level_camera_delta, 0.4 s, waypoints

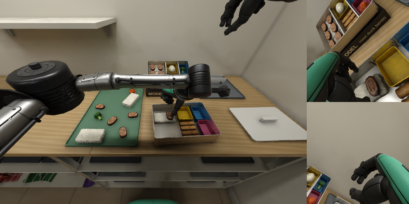R 218 39 375, 0 82 57, 0 -57 82, 14, tips 15 32 124, 24 62 126, 7 62 125, -10 40 66, -21 40 59. L 76 321 314, -20 98 0, 6 1 -100, 38, tips 15 -10 124, 15 -83 125, 6 -43 74, -10 -40 66, -21 -40 59. Base. Head 0 34. Camera 401, 0 67 74, 100 0 0

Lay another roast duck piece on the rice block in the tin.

R500500500500500500501t500499500i500500500m500499501r500500500l500500500 L442473495499514500503t499502500i500498500m500500499r500500500l500500500 B500500500 E500500
